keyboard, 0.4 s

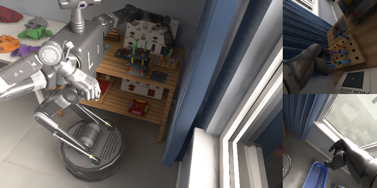R -159 596 573, 0 100 -1, 99 -1 -16, 23, tips 15 20 125, 15 73 125, 7 44 74, -10 40 66, -22 39 59. L 294 897 1434, 34 94 0, -1 1 100, 23, tips 15 -21 125, 16 -73 126, 6 -44 74, -10 -40 66, -22 -40 59. Base. Camera 1757, 6 70 71, 100 -8 0

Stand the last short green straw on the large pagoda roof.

L> a1 f2 w1
